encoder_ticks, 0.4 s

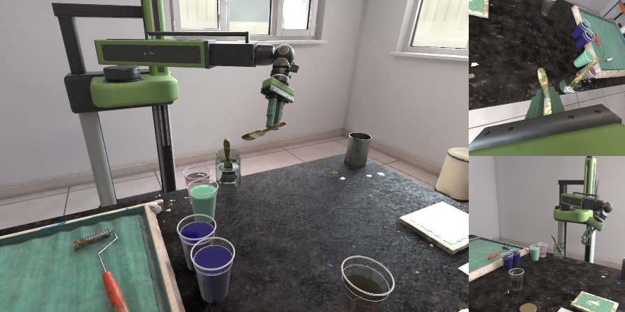R joints -51 139 -37 -91 41, 583 408 167, 45 -40 -80, 4 -88 47, 16. Torso joints 631. Camera 1306 -60 445, -83 38 -42, 41 91 0
1471,139,1626,1008,2520,16,631

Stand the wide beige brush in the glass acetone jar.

1456,41,1384,1057,2870,12,631
